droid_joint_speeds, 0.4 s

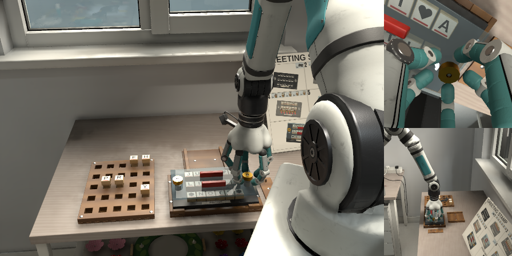R joints 60 39 118 0 24 115, 283 -390 794, 0 0 -100, -100 -8 0, 39, tips 0 -26 146, 25 -9 146, 16 22 146, -17 23 146, -24 -10 146. Torso joints 682. Base. Camera 100 367 1350, 35 -80 -48, -92 -40 -1

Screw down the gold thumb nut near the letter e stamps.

[-0.03, -0.31, 0.08, 0.01, 0.21, 0.07, 0.75, 0.000, -0.002, 0.001, 0.000, 0.003, 0.001, 0.000, 0.000, 0.000, 0.003, -0.003, 0.002, -0.003, 0.003, 0.002, 0.000, 0.000, 0.000, 0.000]
